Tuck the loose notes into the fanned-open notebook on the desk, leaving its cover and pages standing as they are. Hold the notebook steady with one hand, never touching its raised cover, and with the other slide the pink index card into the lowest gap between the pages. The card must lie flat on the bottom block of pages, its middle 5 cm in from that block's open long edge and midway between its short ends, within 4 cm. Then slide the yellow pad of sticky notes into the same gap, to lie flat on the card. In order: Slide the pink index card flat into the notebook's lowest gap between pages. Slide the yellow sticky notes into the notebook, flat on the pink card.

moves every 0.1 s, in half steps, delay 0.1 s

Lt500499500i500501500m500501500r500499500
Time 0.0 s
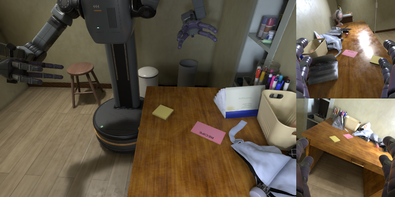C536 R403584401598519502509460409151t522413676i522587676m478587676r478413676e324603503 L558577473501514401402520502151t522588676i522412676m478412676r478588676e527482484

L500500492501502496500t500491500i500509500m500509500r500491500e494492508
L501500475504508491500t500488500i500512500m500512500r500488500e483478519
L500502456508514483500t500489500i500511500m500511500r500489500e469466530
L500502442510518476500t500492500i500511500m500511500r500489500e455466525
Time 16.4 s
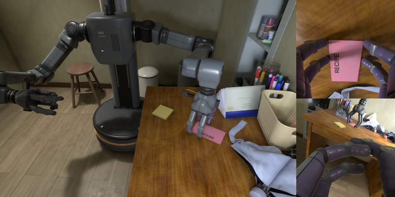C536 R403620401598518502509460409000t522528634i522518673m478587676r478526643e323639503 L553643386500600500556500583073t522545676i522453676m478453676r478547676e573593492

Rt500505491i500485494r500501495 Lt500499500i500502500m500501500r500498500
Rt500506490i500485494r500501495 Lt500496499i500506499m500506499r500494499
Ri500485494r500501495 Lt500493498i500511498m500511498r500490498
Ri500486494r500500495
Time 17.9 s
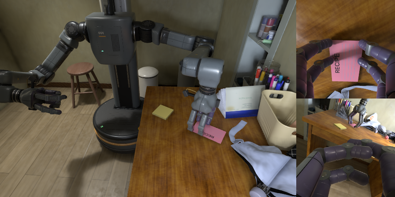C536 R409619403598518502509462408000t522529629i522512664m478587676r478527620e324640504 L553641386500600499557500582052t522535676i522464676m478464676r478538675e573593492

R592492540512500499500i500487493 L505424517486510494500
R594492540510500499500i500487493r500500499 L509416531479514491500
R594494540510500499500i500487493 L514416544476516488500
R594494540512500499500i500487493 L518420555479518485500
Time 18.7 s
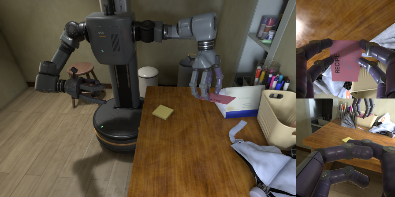C536 R451616421598516506510479403000t522530628i522510660m478587676r478526617e332646502 L560608404513595473573509567052t522535676i522464676m478464676r478538675e583581519

R596496537510500499500i500488492 L537462587510518493500
R595498536510500499500i500488492 L539470589515518496500e501488568
R595498536510500499500 L542478590518516497500
R595500536510500499500i500488492 L546486591518516499500
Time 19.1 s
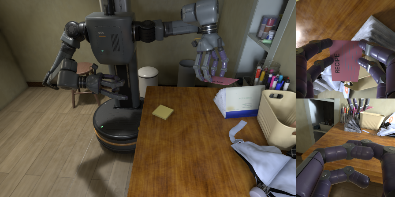C536 R473616429598515508510488401000t522530627i522510657m478587676r478526617e340648498 L568600423516596476583501556052t522535676i522464676m478464676r478538675e584575537

R595502536512502499500i500488492 L546494591521518502500
R595502534512502499500 L548502590522518504500
R597502533511500501500i500488492 L550512588520518505500
R597504533511500501500 L553522585518518505500e474462570
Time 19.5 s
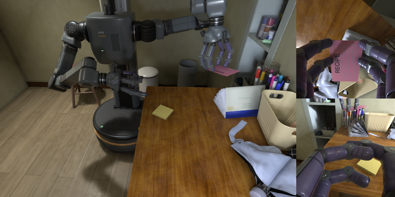C536 R494615437599513510511497401000t522530626i522509655m478587676r478526617e351650493 L578598444513598487589494544052t522535676i522464676m478464676r478538675e582573552

R597506533512502499500i500489492 L554530580518518505500e468450571
R596506531512502499500i500489492 L552540573516518504500
R597508529510502499500 L551552564514518504500
R599510526510500499500t500504497i500489492 L553568549512518507500
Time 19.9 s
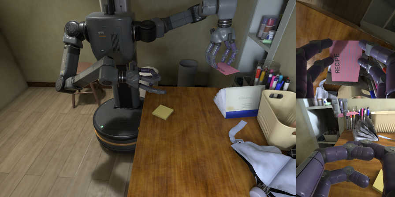C536 R513616444599512511511504401000t522530625i522508653m478587676r478526617e366652489 L589604460508600497594493532052t522535676i522464676m478464676r478538675e576565568

R599512526513500501500 L551578533510518507500
R598514524513502501500i500489492 L544582517510518507500
R598516524512502499500i500489492 L537578504508516508500
R598520522510502499500e575494502 L526560497506510507500
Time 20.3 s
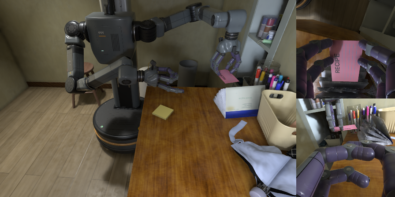C536 R538618451599511513512514402000t522531625i522509652m478587676r478526617e383652487 L601622470502600506599497516052t522535676i522464676m478464676r478538675e574565571

R598522522508502500500 L515538494503506503500
R593522520i500489492e571484501 L505516496
R583522516e553468481
R561518510e528462467
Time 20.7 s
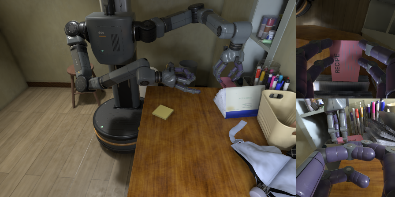C536 R560622457599509514512520403000t522531624i522509652m478587676r478526617e399649487 L605631469499600509599500510052t522535676i522464676m478464676r478538675e575565568

R538514502e513468471
R516508498e506482484
hold
hold
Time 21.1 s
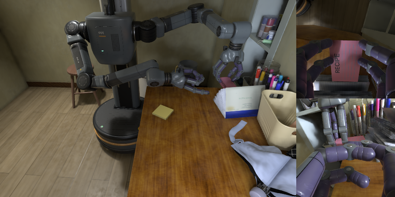C536 R570625458599509513511520403000t522531624i522509652m478587676r478526617e403643482 L605631469499600509599500510052t522535676i522464676m478464676r478538675e575565568

hold
hold
hold
R500500500e498492492
Re490480478
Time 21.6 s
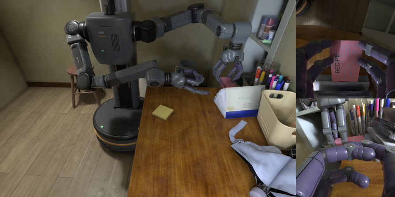C536 R569625458599509513511520403000t522531624i522509652m478587676r478526617e403643482 L605631469499600509599500510052t522535676i522464676m478464676r478538675e575565568

Re485472469
Re487470468
Re487468468
Re487466470
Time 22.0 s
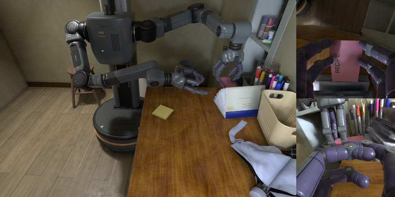C536 R570625458599510513511520403000t522531624i522509652m478587676r478526617e401637476 L605631469499600509599500510052t522535676i522464676m478464676r478538675e575565568

R500500500e490464472
R511502501e502464477
R523504502e518474489
R534506501
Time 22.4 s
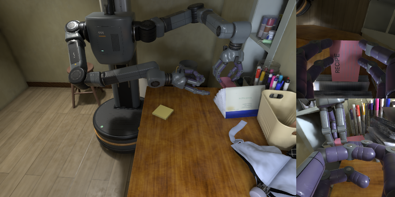C536 R571626458599509513511520403000t522531624i522509652m478587676r478526617e399630470 L605631469499600509599500510052t522535676i522464676m478464676r478538675e575565568

R535510500 L500500500
R534510501
R527510501
R516512498
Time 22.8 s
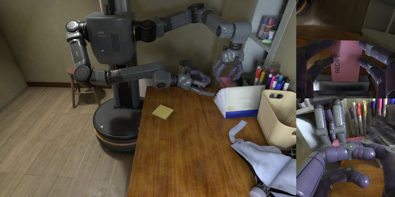C536 R579628458599509513511520403000t522531624i522509652m478587676r478526617e406627471 L605631469499600509599500510052t522535676i522464676m478464676r478538675e575565568

R505514496
R501514496
R501512498
hold
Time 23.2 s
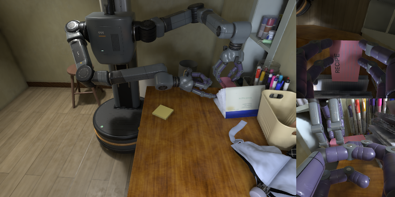C536 R580631458599509513511520403000t522531624i522509652m478587676r478526617e409628473 L605631469499600509599500510052t522535676i522464676m478464676r478538675e575565568

R500504500
Rm500502499
hold
R500502500502498501500m500503499 L499500498
Rm500504499 L502502491
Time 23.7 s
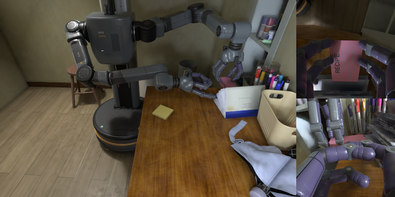C536 R581631458599509513511519403000t522531624i522509652m478587676r478526617e409628473 L605631469499600509599500510052t522535676i522464676m478464676r478538675e575565568

Rm500505499 L503506481
L503510468
L505512457
Rm500503498 L503514453
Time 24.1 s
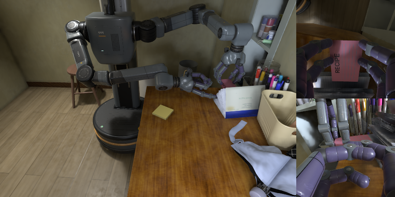C536 R581631458599510513511520403000t522531624i522509652m478589676r478526617e409628473 L605633464499600509599500510052t522535676i522464676m478464676r478538675e577566564

L505516453
Rm500504497 L505514453
Rm500503497 L504512455
Rm500502498 L504510462
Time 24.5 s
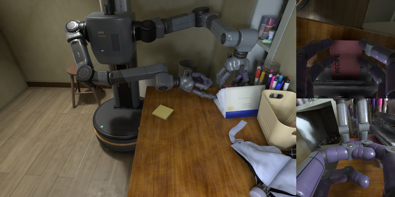C536 R581631458599510514511520403000t522531624i522509652m478589675r478526617e410628473 L606636454499600509599500510052t522535676i522464676m478464676r478538675e581568554

Rm500501499 L504510470
Rm500500501 L502506479
Rm500496503 L501502487
Rm500494504 L500500494
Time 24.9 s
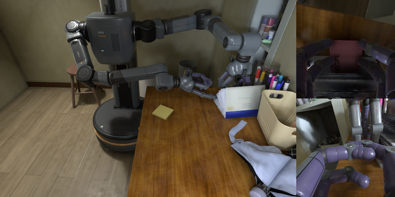C536 R581631458599509514512520403000t522531624i522509652m478588675r478526617e410628473 L607638448499600509599500510052t522535676i522464676m478464676r478538675e582570547

Rm500494504
hold
Rm500497502
Rm500499499 L500500500
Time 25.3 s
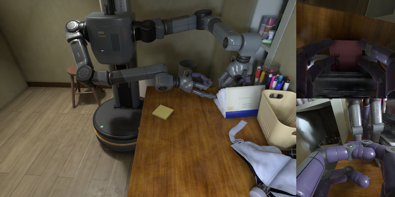C536 R580631457599510513511520403000t522531624i522509652m478585678r478526617e409628473 L607638447499600509599500510052t522535676i522464676m478464676r478538675e582571547

Rm500506496
Lt500495499i500508499m500508499r500491499
Rm500506496 Lt500501500i500502500m500502500r500497500
Rm500505496 Lt500507500i500494500m500494500r500504500
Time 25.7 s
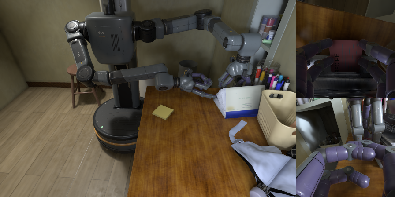C536 R581631458599510514511520403000t522531624i522509652m478588675r478526617e410628473 L607638447499600509599500510052t522535676i522464676m478464676r478538676e582571547

Rm500504497 Lt500510500i500491500m500491500r500507500
Rm500503499 Li500490500m500490500r500509500
Rm500496503 Li500492500m500491500
Rm500494504 Li500494500m500494500r500503500
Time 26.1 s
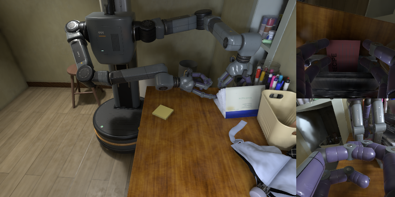C536 R581631458599509514512520403000t522531624i522509652m478590674r478526617e410628473 L607638447499600509599500510069t522544676i522456676m478456676r478544676e582571547

Rm500494504 L500500500i500499500m500498500
Rm500494504 Li500501500m500501500r500499500
Li500502500m500502500
Rm500497501 L500500500m500502500
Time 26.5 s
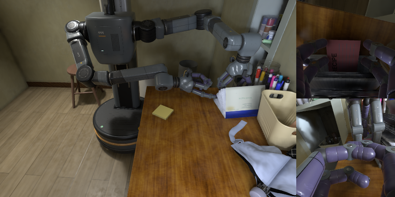C536 R580631457599510513511520403000t522531624i522509652m478586677r478526617e409628473 L607638447499600509599500510072t522545676i522453676m478453676r478546676e582571547

Rm500500499
Rm500505496 Li500501500
Rm500506496 L498496501t500493500i500507500m500507500r500493500
Rm500506496 L499488502t500488500i500512500m500512500r500488500
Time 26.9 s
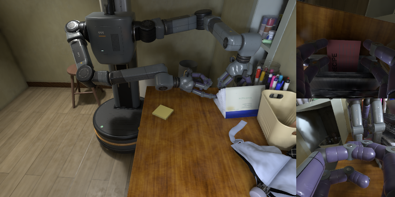C536 R581631457599510513511520403000t522531624i522509652m478587676r478526617e410628473 L607638447499600509599500510071t522545676i522454676m478454676r478545676e582571547

Rm500506496 L499484513t500488500i500512500m500512500r500488500e499504511
Rm500506498 L496486530t500488500i500512500m500512500r500488500
Rm500501501 L494488543t500499500i500503500m500503500r500498500
Rm500494504 L494492552t500495499i500507498m500507498r500493498
